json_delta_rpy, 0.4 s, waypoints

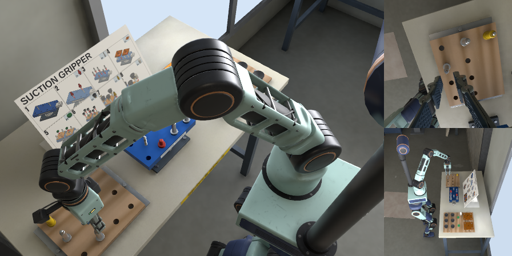R 416 341 925, 0 0 -100, 99 -15 0, 28. Base. Camera 43 483 1794, 29 -50 -82, -86 -51 0

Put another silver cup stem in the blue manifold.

{"arm": {"position": {"x": -1.7, "y": 8.5, "z": -15.0}, "rotation": {"roll": 0.5, "pitch": -0.2, "yaw": -0.2}}, "base": {"forward": -0.2, "left": 0.1, "turn_left": 0.0}}
